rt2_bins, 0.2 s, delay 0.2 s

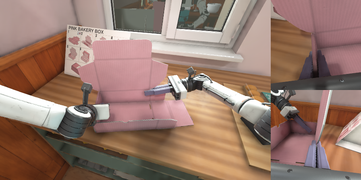R 580 -101 63, 1 99 -16, 100 -1 -3, 3. L 539 120 34, 77 -1 -64, -1 -100 0, 11. Base. Camera 153 -7 455, 75 -7 -66, -9 -100 0

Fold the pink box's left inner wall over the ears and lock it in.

0 128 128 128 128 128 128 255 128 128 128 127 127 129 244 128 128 128
